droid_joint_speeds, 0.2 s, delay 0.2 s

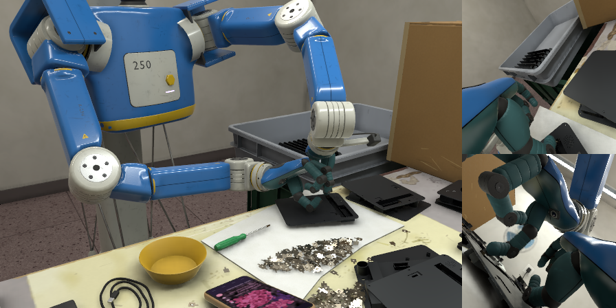R joints 38 17 -67 88 -61 -69 93, 632 51 801, 89 0 -45, 45 10 89, 10, tips 18 27 104, 18 62 108, 6 43 74. L joints 95 25 -116 62 -59 98 8, 556 147 777, 1 10 -99, 79 -61 -6, 35, tips 15 -9 115, 15 -84 116, 6 -34 76. Torso joints 502. Base. Camera 1022 -606 1155, -67 66 -33, 70 71 0

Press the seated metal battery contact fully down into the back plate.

[0.01, 0.01, -0.01, 0.03, -0.04, -0.02, -0.05, 0.82, 0.003, -0.006, 0.005, 0.000, 0.000, 0.000, 0.000, 0.000, 0.000, 0.06, 0.05, 0.02, 0.09, 0.02, 0.02, 0.04, 0.64, 0.000, 0.000, 0.000, 0.000, 0.000, 0.000, 0.000, 0.000, 0.000, 0.000, 0.000, 0.000, 0.00]
